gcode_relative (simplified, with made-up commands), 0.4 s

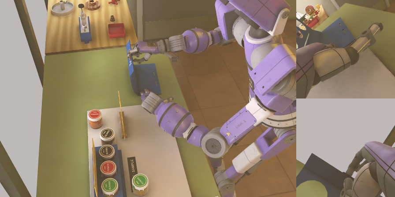R 486 -285 148, 68 -1 -73, 73 -2 68, 0, tips 16 41 102, 18 63 108, 6 45 63, -10 43 56. L 422 -126 -20, 2 -12 -99, 2 99 -12, 72, tips 109 -60 58, 25 -139 102, 4 -154 101, -16 -140 103. Base. Camera 584 834 1069, -11 -69 -72, -99 15 1

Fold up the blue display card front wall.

T1 G91 G1 X54.9 Y-2.1 Z18.5 A0.0 B15.0 C-0.1 S30.0
T1 M100 (thumb) -1.1 -20.8 3.8
T1 M100 (index) -1.8 14.1 0.1
T1 M100 (middle) 0.0 -0.5 8.0
T1 M100 (ring) 0.0 -1.3 8.1
T2 G91 G1 X0.0 Y0.0 Z0.0 A0.0 B0.0 C0.0 S57.0
